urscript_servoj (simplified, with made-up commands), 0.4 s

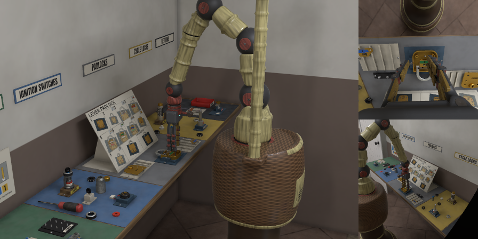R joints 7 7 37 116 1 20 -10, 423 -43 64, -1 0 -100, -5 100 0, 55. Torso joints 256. Base. Camera -412 1736 892, 39 -86 -34, -91 -41 0
servoj([0.1157, 0.1307, 0.6489, 2.0209, 0.0109, 0.3443, -0.1794])
rq_move(149)
set_torso([0.256])
set_base([0.000, 0.000, 0.0000])

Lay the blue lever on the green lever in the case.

servoj([0.3330, 0.1372, 0.6456, 2.0076, 0.0034, 0.3554, -0.3810])
set_base([0.000, 0.000, 0.0001])
